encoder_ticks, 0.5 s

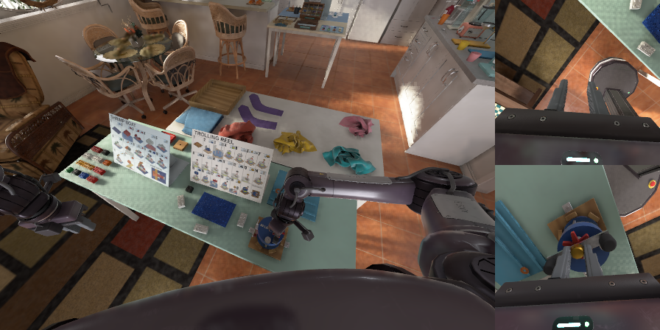R joints 53 48 -88 114 -74 -33 113, 325 -164 173, 1 0 -100, -60 80 -1, 21. L joints 95 89 -104 108 -81 -3 -69, 370 451 322, 0 0 -100, 4 -100 0, 31. Torso joints 931. Base. Camera 128 -9 854, 60 -9 -79, -15 -99 0
2651,2597,1043,3340,1206,1671,3338,21,3134,3065,864,3278,1121,2015,1262,31,931,0,0,2048

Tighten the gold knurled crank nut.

2594,2599,1107,3335,1186,1651,3788,36,3134,3065,864,3277,1121,2015,1263,31,931,0,0,2048
